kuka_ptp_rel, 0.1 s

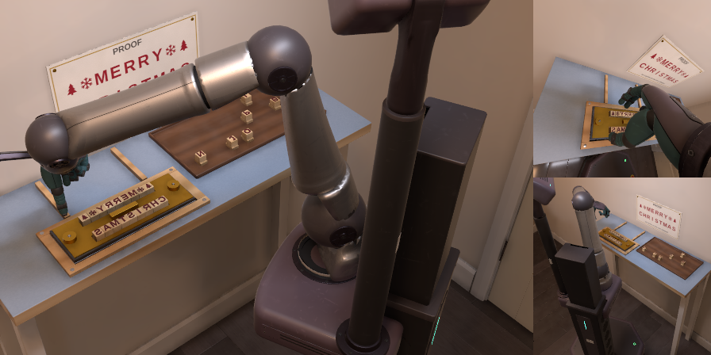R joints -39 19 -4 90 -38 72 97, 508 181 145, 0 0 -100, 64 -77 0, 60, tips 15 9 124, 24 84 125, 6 84 125, -10 41 66, -21 40 59. Torso joints 567. Base. Camera -205 874 1013, 31 -68 -66, -90 -43 2

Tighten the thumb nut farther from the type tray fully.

PTP_REL {A1 1.17, A2 -1.99, A3 0.60, A4 2.37, A5 0.23, A6 -4.51, A7 -5.68}
GRIP(59.8)
